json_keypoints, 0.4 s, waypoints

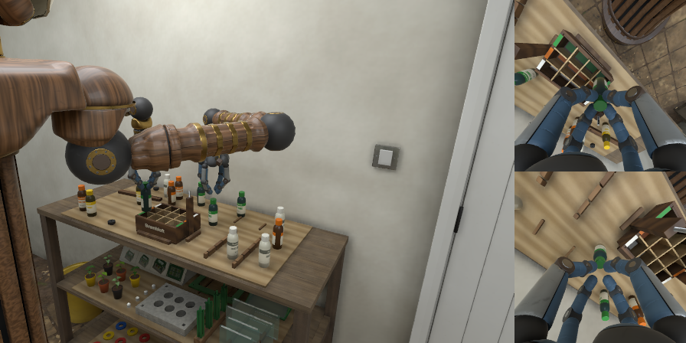R 688 -117 1009, 0 0 -100, 0 100 0, 22, tips 0 -21 179, 21 0 178, 0 21 178, -22 0 179. L 508 70 1046, 0 0 -100, -100 0 0, 20, tips 0 19 178, 19 0 178, 0 -20 178, -20 0 178. Base. Camera -371 -839 1497, 85 42 -30, 46 -89 5
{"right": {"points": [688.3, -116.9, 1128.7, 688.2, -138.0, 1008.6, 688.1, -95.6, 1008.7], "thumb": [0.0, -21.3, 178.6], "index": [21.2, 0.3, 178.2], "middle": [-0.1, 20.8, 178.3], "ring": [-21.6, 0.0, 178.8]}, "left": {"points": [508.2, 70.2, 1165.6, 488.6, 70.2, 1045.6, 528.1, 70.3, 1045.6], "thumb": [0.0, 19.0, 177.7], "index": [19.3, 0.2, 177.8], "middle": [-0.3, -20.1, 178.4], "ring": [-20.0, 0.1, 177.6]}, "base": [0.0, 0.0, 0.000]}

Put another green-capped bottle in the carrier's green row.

{"right": {"points": [688.9, -116.6, 1089.2, 688.7, -144.3, 969.1, 688.5, -88.8, 969.2], "thumb": [0.0, -28.0, 178.6], "index": [28.2, 0.3, 178.2], "middle": [-0.1, 27.6, 178.3], "ring": [-27.6, 0.0, 178.7]}, "left": {"points": [508.1, 72.9, 1140.1, 496.2, 71.0, 1020.1, 521.1, 71.1, 1020.2], "thumb": [0.0, 7.0, 171.3], "index": [1.3, -2.5, 167.8], "middle": [-0.1, 0.1, 166.6], "ring": [-3.0, 0.9, 167.6]}}
